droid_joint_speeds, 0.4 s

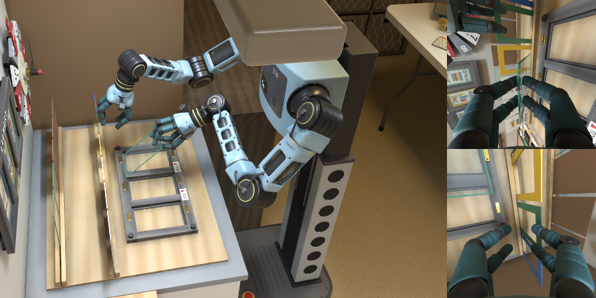R joints 43 17 -29 92 24 -104 35, 585 -169 169, 35 -2 -93, 93 -10 35, 30, tips 19 -23 131, 19 23 131, -19 23 131, -19 -23 131. L joints 31 7 -73 112 -27 -96 68, 458 -46 167, 88 0 -48, -48 1 -88, 0, tips 19 7 129, 19 -8 129, -19 -7 129, -19 8 129. Torso joints 708. Base. Camera 628 1214 1233, -22 -72 -65, -97 24 6

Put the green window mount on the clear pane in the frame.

[0.14, -0.07, -0.05, -0.45, -0.01, 0.30, -0.22, 0.73, 0.000, 0.000, 0.000, 0.000, 0.000, 0.000, 0.000, 0.000, 0.000, 0.000, 0.000, 0.000, -0.05, -0.44, -0.21, -0.51, -0.20, 0.01, 0.19, 1.00, 0.000, 0.000, 0.000, 0.000, 0.000, 0.000, 0.000, 0.000, 0.000, 0.000, 0.000, 0.000, 0.000, 0.000, 0.000, 0.000]
